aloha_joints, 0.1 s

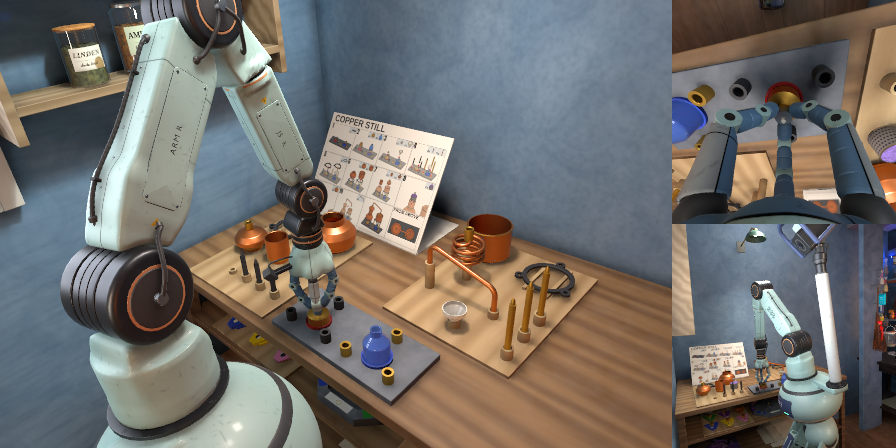R joints 78 31 132 24 17 -60, 42 -353 839, -2 0 -100, 76 -65 -2, 15, tips 0 -15 146, 13 8 146, -13 8 146. Torso joints 274. Base. Camera -579 149 1472, 64 -59 -49, -71 -70 -8
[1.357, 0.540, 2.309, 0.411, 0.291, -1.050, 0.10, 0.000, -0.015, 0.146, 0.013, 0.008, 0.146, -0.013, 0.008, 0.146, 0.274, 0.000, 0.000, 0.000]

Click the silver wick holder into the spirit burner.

[1.357, 0.540, 2.309, 0.410, 0.292, -1.049, 0.00, 0.000, -0.003, 0.141, 0.000, 0.000, 0.139, 0.001, 0.000, 0.138, 0.274, 0.000, 0.000, 0.000]
